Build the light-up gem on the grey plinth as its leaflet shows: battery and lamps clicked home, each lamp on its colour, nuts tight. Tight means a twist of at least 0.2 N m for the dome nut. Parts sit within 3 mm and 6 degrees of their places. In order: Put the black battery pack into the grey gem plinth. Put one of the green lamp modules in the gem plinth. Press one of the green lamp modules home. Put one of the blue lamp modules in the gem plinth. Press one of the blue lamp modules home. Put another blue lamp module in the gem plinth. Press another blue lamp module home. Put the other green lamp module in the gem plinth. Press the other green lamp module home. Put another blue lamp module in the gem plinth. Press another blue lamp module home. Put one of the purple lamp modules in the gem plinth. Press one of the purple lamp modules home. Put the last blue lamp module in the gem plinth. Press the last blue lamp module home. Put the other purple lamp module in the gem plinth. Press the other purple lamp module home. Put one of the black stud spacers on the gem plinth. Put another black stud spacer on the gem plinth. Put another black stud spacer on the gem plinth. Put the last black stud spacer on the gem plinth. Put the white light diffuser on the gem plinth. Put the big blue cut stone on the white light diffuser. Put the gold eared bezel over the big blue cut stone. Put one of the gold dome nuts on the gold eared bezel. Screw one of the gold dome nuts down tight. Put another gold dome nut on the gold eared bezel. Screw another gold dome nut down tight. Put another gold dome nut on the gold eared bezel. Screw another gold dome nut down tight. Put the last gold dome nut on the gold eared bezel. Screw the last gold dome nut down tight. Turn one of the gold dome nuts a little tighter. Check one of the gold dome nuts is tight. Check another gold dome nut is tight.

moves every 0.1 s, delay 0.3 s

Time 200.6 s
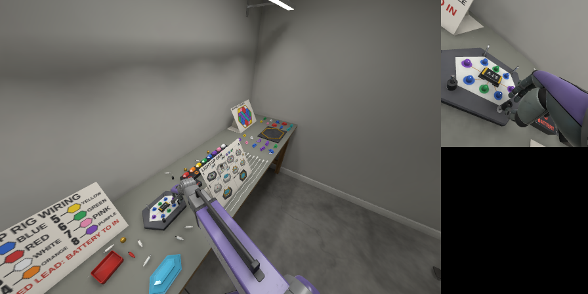C535 R434690389500600500425500567023t514527623i524565622m506565623r492529565l483531557e472637353

R476505556501507501500i499499500r499501503l500501502
R476506556501507501500t500501500l500501502
R475506556501507501500l500500502
R476507556501507500500
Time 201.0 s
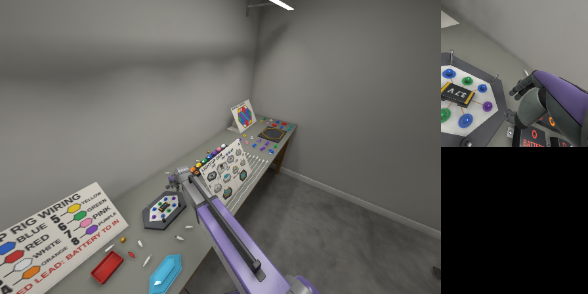C535 R425688409500600499431501573029t515525622i524570623m506569623r492531576l482532567e461636371

R476508554501507500500
R478511550501507500500l500500501
R484513536
R491514520501503500500
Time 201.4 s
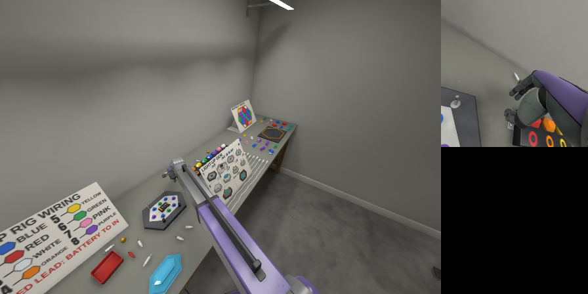C535 R416691428500600499437501578028t515526622i523569623m506569623r491531578l482532569e450638391

R497510507
hold
R501499500501500501500
hold
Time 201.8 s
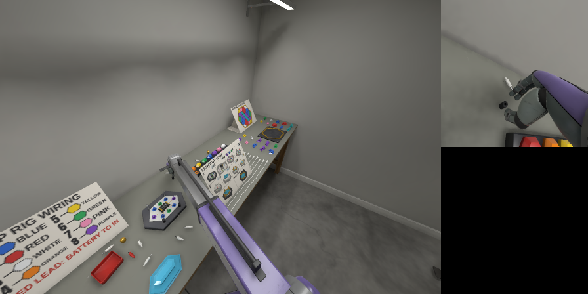C535 R408696445500600499443501582028t515526622i523569623m506569623r491531578l482532570e441642404

hold
R501499499
hold
hold
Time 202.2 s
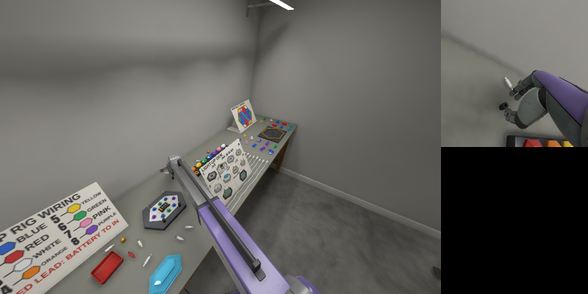C535 R408697446500600500444500583028t515526622i523569623m506569623r491531578l482532570e441644405

hold
R501503499
R501509498
R501515498
R501517498500500499500
R501515499
R501510499
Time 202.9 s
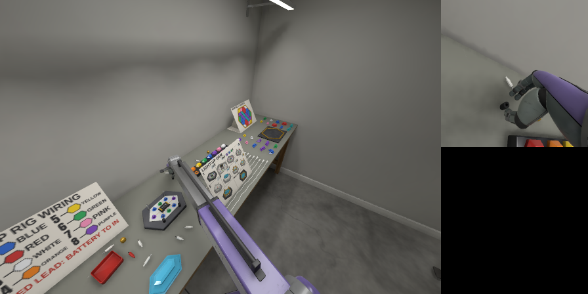C535 R408698446500600500444500583028t515526622i523569623m506569623r491531578l482532570e441645404

R501505499
hold
hold
hold
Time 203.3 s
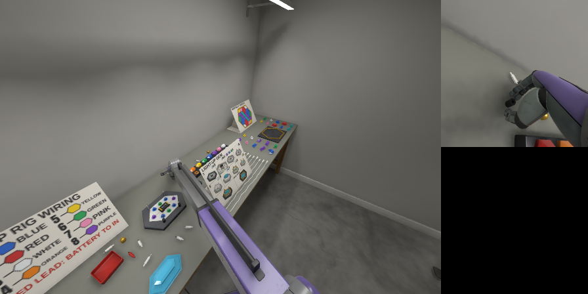C535 R408705446501600500444500583028t515526622i523569623m506569623r491531578l482532570e440651404

Rt500504500i500495500m500497500
Rt500507500i500492499m500493500
Rt500510500m500490500
Rt500505500i500494499m500495500
Rt500504500i500498500m500495500
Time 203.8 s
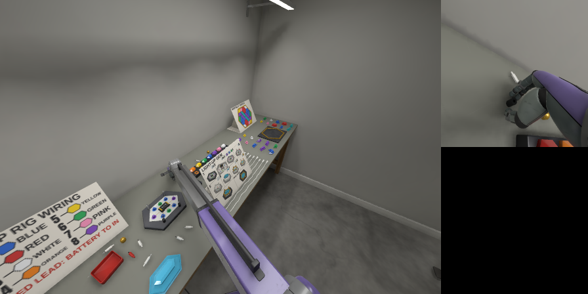C535 R408706446501600500444500583024t515528622i523567623m506568623r491531578l482532570e440651404

Rt500499500
Ri500498500
Rt500502499i500501500m500499499
Rt501508498i500499500m500497499r500500498l501500500
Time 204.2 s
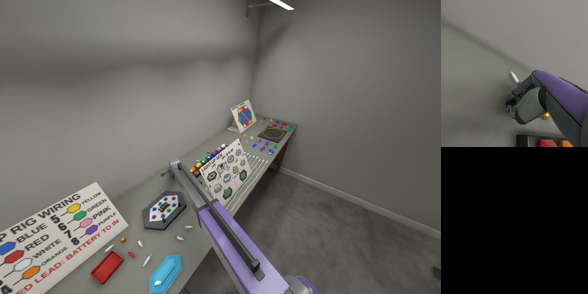C535 R408706446500600500444500583011t515534622i523561622m506560623r491531578l482532570e440651404

Rm500498499r501499496l501499497
R501495500t500506498m500497499l501499496
R501490499t500505498i500498499m500496498r500499496l501499496
R501483493500497501500t500506498i499497499m500495498r500499496l501500496
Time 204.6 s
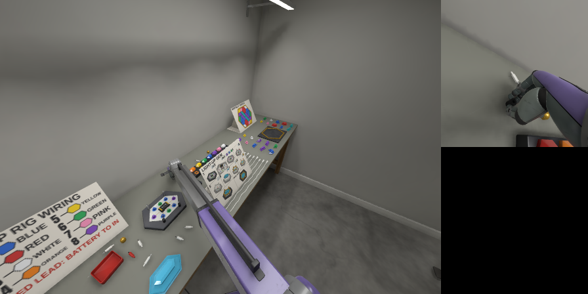C535 R408706446501600500444500583010t515535622i523561623m506559623r491531578l482532569e440651404

R501475482500492501500t500507498i499496499r500499496l501500496
R500471470500487500500m500495498r500499496l501500496
R499472461500484500500t499508497r500499496l501500496
R499475457500482500500t499509497m500495498r500499496l501500497
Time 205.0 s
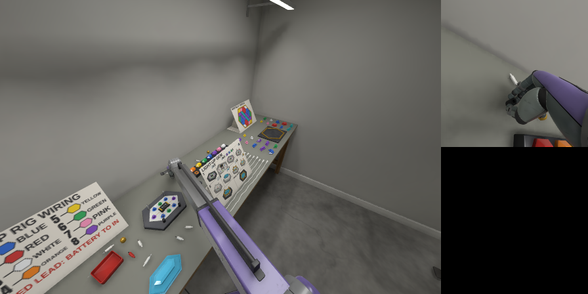C535 R408702444500600500442500581008t516536622i523560622m506559623r492530573l483531564e441649404

R500476456500481500500t500510496i499495499m499494498r500499496l501500497
R500477455500481500500t500511496r500500496l500500498
R500478455499481500500r500500496
R499479455499481500500l500500499
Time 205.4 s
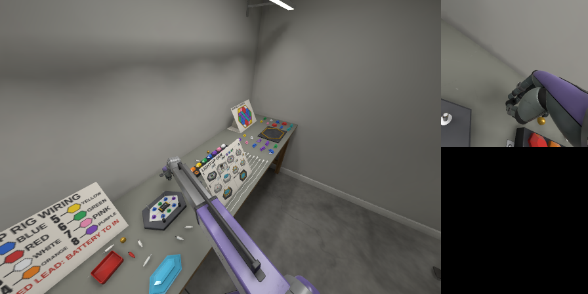C535 R407692430500600500426500567008t516536622i523560622m507559623r492528568l484531559e444640394

R499483457499481500500
R499490465499485500500
R501498476499490500500
R501503487499494500500t499510496m500493497r500501498
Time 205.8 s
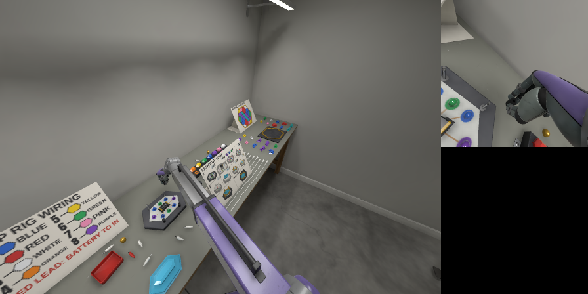C535 R407684413500600501412500547007t516537621i523559622m506558623r492528565l483531557e448633384

R501503495t498506498i500498500m500495498
hold
Rl501500501
hold
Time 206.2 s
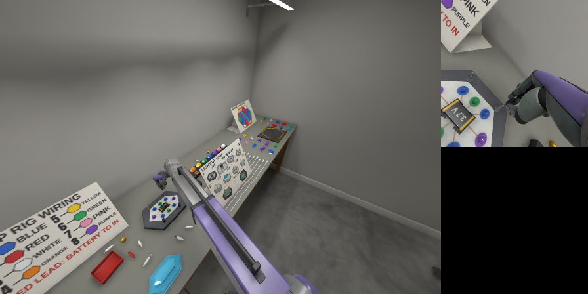C535 R406683404500600500406500535007t516537621i523559622m506558623r492529564l483531556e449631378

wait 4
R501504499
R500508500501500501500
R500510500
R500509500
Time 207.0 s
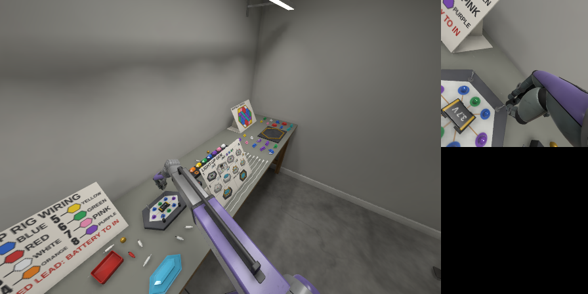C535 R406684405500600500406501535007t515536622i523559622m506558623r492529564l483531557e449632378

R500507499
R501505499
hold
Rt499508497
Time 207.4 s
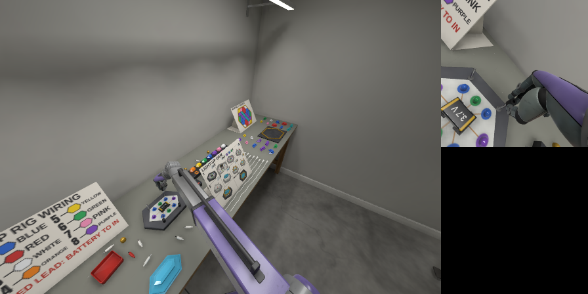C535 R406687405500600500406500535007t515536622i523559622m506558623r492529564l483531557e449635378

hold
Ri499497499
Rm500494497
Rt499508497
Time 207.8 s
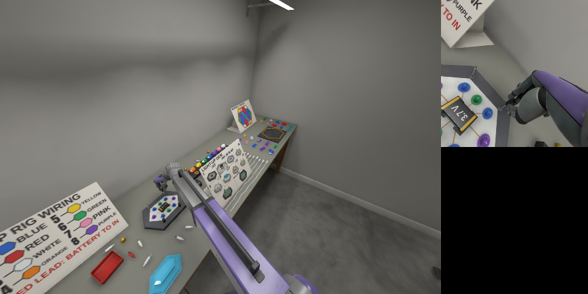C535 R406689405500600500406500535007t515536622i523559622m506558623r492529564l483531557e449637378

Rt499509497i500496499m500493497
Rt499510497
hold
hold
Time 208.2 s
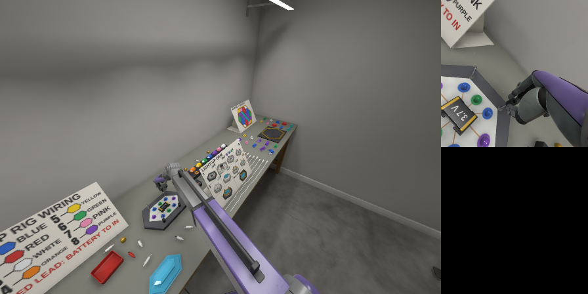C535 R406689405500600500406500535007t515536622i523559622m506558623r492529564l483531557e449637378

R501505500i499496499
R501511500
R501519500
R501522499
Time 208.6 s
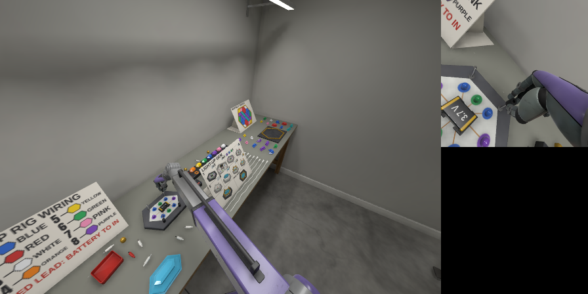C535 R406689405500600500406500535007t515537622i524559622m506558623r492529564l483531557e449637378

R501520499
R501513500
R501506500
hold
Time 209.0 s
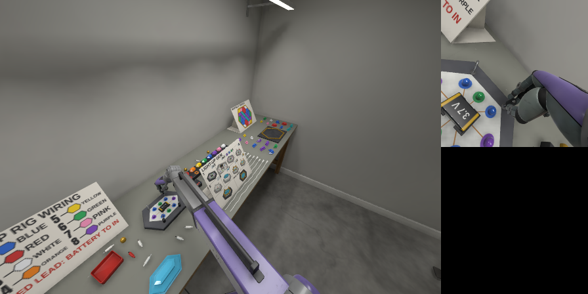C535 R406695405500600500406500535007t515536622i524559622m506558623r492529564l483531557e449642378

hold
hold
R501499499500501500500t499505498i499498499m500497498r500500499
Rt500501500i500501500m500501500r500500501l500500501
